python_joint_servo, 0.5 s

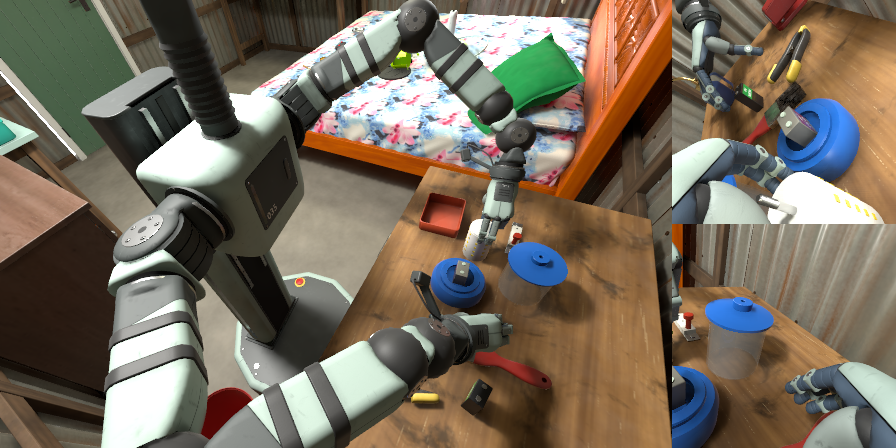R joints 101 49 73 110 32 4 -36, 518 -76 868, -14 51 -85, 96 27 1, 81, tips 13 -18 99, 17 91 103, 3 92 104, -10 93 101. L joints 125 26 20 86 -7 -45 -90, 534 161 854, 0 1 -100, -6 100 1, 54, tips 13 -6 105, 20 -73 105, 5 -72 105, -8 -36 46. Torso joints 635. Base. Camera 433 -351 1398, -31 59 -75, 93 36 -10
right.servo_j([1.763, 0.860, 1.266, 1.914, 0.554, 0.076, -0.622])
right.gripper.move(0.081)
right.move_thumb(0.013, -0.018, 0.099)
right.move_index(0.017, 0.091, 0.103)
right.move_middle(0.003, 0.092, 0.104)
right.move_ring(-0.010, 0.093, 0.101)
left.servo_j([2.179, 0.453, 0.354, 1.494, -0.128, -0.778, -1.571])
left.gripper.move(0.054)
left.move_thumb(0.013, -0.006, 0.105)
left.move_index(0.020, -0.073, 0.105)
left.move_middle(0.005, -0.072, 0.105)
left.move_ring(-0.008, -0.036, 0.046)
torso.move(0.635)
base.move(0.000, 0.000, 0.000)

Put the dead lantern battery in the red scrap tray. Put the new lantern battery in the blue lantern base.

right.servo_j([1.921, 0.765, 1.065, 1.547, 0.633, -0.439, -1.508])
right.gripper.move(0.066)
right.move_thumb(0.013, -0.004, 0.105)
right.move_index(0.017, 0.075, 0.105)
right.move_middle(0.003, 0.074, 0.105)
right.move_ring(-0.010, 0.076, 0.102)
left.servo_j([2.385, 0.475, 0.402, 1.718, 0.019, -0.526, -1.254])
left.gripper.move(0.069)
left.move_thumb(0.013, 0.001, 0.105)
left.move_index(0.020, -0.079, 0.106)
left.move_middle(0.005, -0.081, 0.105)
left.move_ring(-0.008, -0.034, 0.054)
